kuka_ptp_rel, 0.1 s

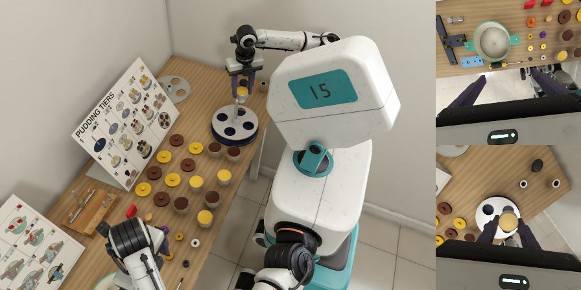R joints 113 77 -98 108 -81 102 -98, 391 -402 159, 0 0 -100, -77 -64 0, 51. L joints 130 75 -98 110 112 -115 39, 346 380 262, 0 0 -100, 0 -100 0, 128. Torso joints 299. Base. Camera 110 541 1123, 22 -55 -80, -92 -38 1

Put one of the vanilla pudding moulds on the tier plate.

R: PTP_REL {A1 -2.20, A2 0.58, A3 -0.90, A4 0.57, A5 -1.57, A6 -2.69, A7 -0.22}
R: GRIP(41.5)
